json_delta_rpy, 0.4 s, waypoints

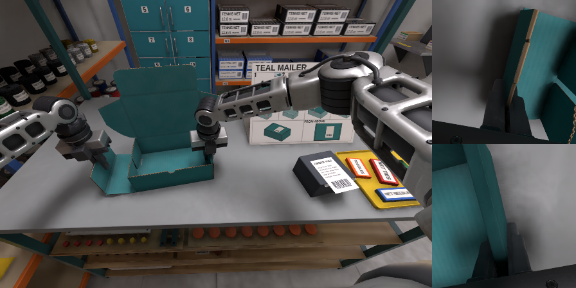R 518 -101 35, 14 -1 -99, -6 -100 0, 9. L 539 233 63, -1 -6 -100, -6 -100 6, 2. Base. Head -15 45. Camera 119 -21 499, 68 -18 -71, -26 -97 0

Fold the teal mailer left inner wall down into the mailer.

{"right": {"position": {"x": -0.4, "y": -0.7, "z": 0.0}, "rotation": {"roll": -0.2, "pitch": 0.1, "yaw": 0.3}, "grip": 0.00}, "left": {"position": {"x": 1.9, "y": -37.3, "z": 47.4}, "rotation": {"roll": 16.3, "pitch": -5.1, "yaw": -2.4}, "grip": 0.01}, "base": {"forward": 0.0, "left": -0.1, "turn_left": 0.0}}
